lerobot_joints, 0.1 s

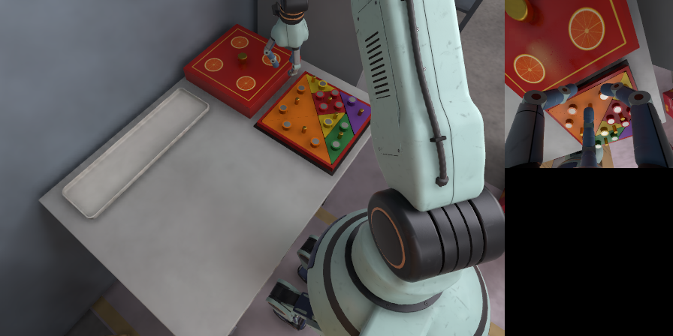R joints 39 41 88 6 45 107, 422 -358 889, 0 -1 -100, -87 -49 0, 42, tips 0 -29 146, 25 14 147, -25 14 147. Torso joints 285. Base. Camera 84 231 1514, 30 -37 -88, -79 -61 -1
{"j1.pos": 39.0, "j2.pos": 41.4, "j3.pos": 88.2, "j4.pos": 6.1, "j5.pos": 44.8, "j6.pos": 107.5, "grip.pos": 29, "thumb_x.pos": 0.0, "thumb_y.pos": -28.8, "thumb_z.pos": 146.4, "index_x.pos": 25.0, "index_y.pos": 14.4, "index_z.pos": 146.7, "middle_x.pos": -25.0, "middle_y.pos": 14.2, "middle_z.pos": 146.8, "t1.pos": 285.4, "forward.pos": 0.0, "left.pos": 0.0, "turn_left.pos": 0.0}

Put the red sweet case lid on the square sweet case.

{"j1.pos": 35.7, "j2.pos": 45.9, "j3.pos": 78.2, "j4.pos": 5.8, "j5.pos": 50.2, "j6.pos": 109.3, "grip.pos": 29, "thumb_x.pos": 0.0, "thumb_y.pos": -29.0, "thumb_z.pos": 146.4, "index_x.pos": 25.3, "index_y.pos": 14.6, "index_z.pos": 146.8, "middle_x.pos": -25.4, "middle_y.pos": 14.3, "middle_z.pos": 146.9, "t1.pos": 285.4, "forward.pos": 0.0, "left.pos": -0.1, "turn_left.pos": 0.0}
